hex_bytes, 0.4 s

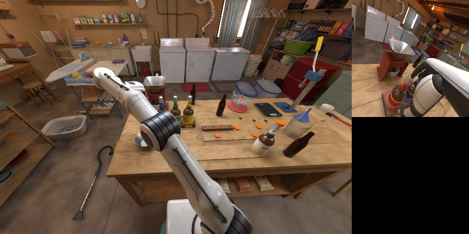R -262 460 699, 0 98 21, 67 -16 72, 68, tips 22 6 177, 21 128 178, 9 62 105, -14 57 94, -30 55 85. Base. Camera 747, 0 66 75, 100 0 0

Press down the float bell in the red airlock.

8278067AF8008008008128008008008097EF7FD800800800800800800800800800800800800
